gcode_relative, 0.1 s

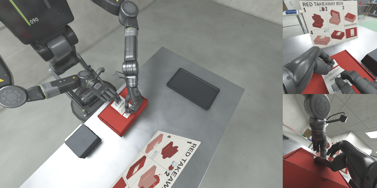R 519 -5 118, 81 8 -57, 57 2 82, 18, tips 15 30 124, 24 62 125, 6 63 125, -10 41 59, -22 41 53. L 593 -2 93, -5 -58 -82, -100 10 0, 0, tips 14 -42 122, 24 -49 125, 6 -50 125, -10 -41 60, -22 -40 55. Base. Camera 822 -149 747, -32 36 -87, 74 67 0

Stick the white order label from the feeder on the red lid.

T1 G91 G1 X0.0 Y0.0 Z0.0 A0.0 B0.0 C0.0 S47.0
T1 M100 (thumb) -0.2 -2.9 0.1
T1 M100 (ring) 0.1 -1.0 -0.9
